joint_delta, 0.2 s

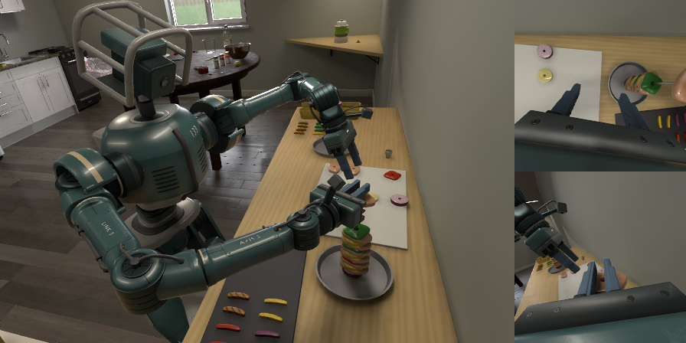R joints 82 16 -86 77 -12 20 -86, 545 163 280, 16 99 -3, 99 -16 -1, 14. L joints 112 66 -96 116 -96 85 57, 473 297 244, 40 5 -91, 12 -99 0, 70. Torso joints 377. Base. Camera 764 -464 704, -56 67 -50, 80 60 -9

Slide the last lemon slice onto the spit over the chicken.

R467484510478489504478500 L460559479512438464510500 B500500500
